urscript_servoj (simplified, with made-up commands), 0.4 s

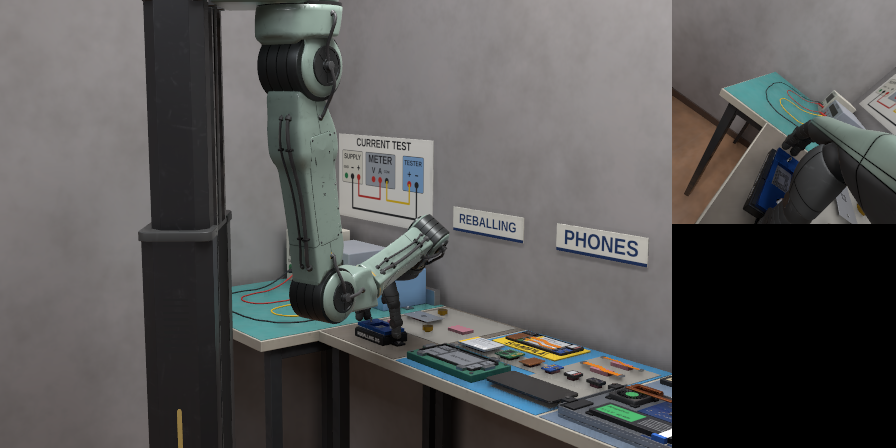R joints -52 2 105 41 -91 -67, 223 418 39, -6 10 -99, -57 81 11, 105, tips 19 -5 149, 31 119 150, 8 119 150, -14 48 79. Torso joints 684. Base. Camera 185 -1596 578, -3 99 -16, 100 3 -1
servoj([-0.9027, 0.0382, 1.8249, 0.7145, -1.5844, -1.1650])
rq_move(22)
set_thumb([0.019, -0.005, 0.149])
set_index([0.031, 0.119, 0.150])
set_middle([0.008, 0.119, 0.150])
set_ring([-0.014, 0.048, 0.079])
set_torso([0.684])
set_base([0.000, 0.000, 0.0000])

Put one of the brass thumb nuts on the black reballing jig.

servoj([-0.9018, 0.0413, 1.8560, 0.7160, -1.6002, -1.1456])
rq_move(25)
set_thumb([0.020, -0.004, 0.149])
set_index([0.031, 0.117, 0.150])
set_middle([0.008, 0.117, 0.150])
set_base([0.000, 0.000, 0.0002])
